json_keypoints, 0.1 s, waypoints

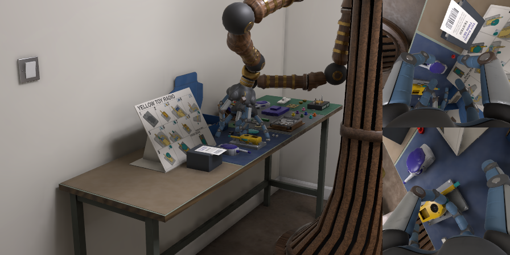R 462 137 34, -12 52 -85, 9 -84 -53, 6, tips 0 -13 163, 116 0 177, 0 12 163, -134 0 165. L 391 353 168, 33 12 -94, 22 96 20, 80, tips 0 50 179, 50 0 179, 0 -50 179, -50 0 179. Base. Camera -689 2228 783, 54 -79 -28, -83 -56 -1
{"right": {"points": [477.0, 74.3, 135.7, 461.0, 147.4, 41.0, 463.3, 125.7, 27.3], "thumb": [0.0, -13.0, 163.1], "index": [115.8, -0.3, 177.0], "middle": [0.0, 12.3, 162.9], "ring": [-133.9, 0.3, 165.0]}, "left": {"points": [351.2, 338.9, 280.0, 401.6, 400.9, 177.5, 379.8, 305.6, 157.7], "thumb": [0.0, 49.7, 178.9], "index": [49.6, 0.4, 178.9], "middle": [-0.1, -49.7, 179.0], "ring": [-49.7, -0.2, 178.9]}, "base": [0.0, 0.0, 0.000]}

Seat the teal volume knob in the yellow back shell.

{"right": {"points": [475.7, 73.8, 134.5, 459.3, 148.3, 40.7, 462.0, 123.6, 25.2], "thumb": [0.0, -15.1, 163.0], "index": [116.6, -0.4, 176.3], "middle": [0.3, 14.4, 163.2], "ring": [-132.9, 0.3, 166.0]}, "left": {"points": [350.7, 338.6, 279.7, 400.9, 401.0, 177.4, 380.6, 305.6, 157.7], "thumb": [0.0, 49.0, 178.8], "index": [49.3, 0.5, 178.8], "middle": [-0.1, -49.4, 178.9], "ring": [-49.8, -0.1, 178.8]}, "base": [0.2, -0.4, 0.000]}
